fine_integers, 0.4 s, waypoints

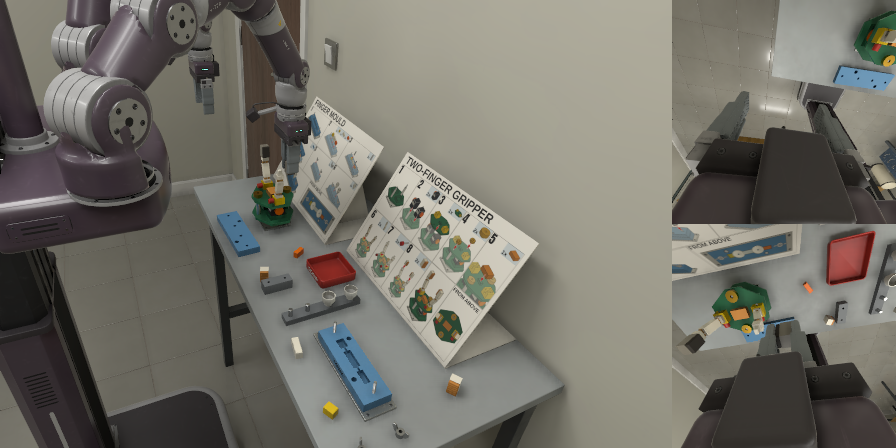R 444 86 224, -1 0 -100, 1 -100 0, 21. L 320 439 276, 0 0 -100, 0 -100 0, 94. Base. Camera 73 -864 715, 40 74 -54, 90 -44 6
44419,8633,22429,-31382,-117,116,2089,31995,43869,27635,31390,-3,-31,9400,0,0,0

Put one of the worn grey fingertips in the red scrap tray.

45967,-3229,13781,-31418,-125,82,102,31980,43862,27644,31395,-1,-7,9400,8,1,4
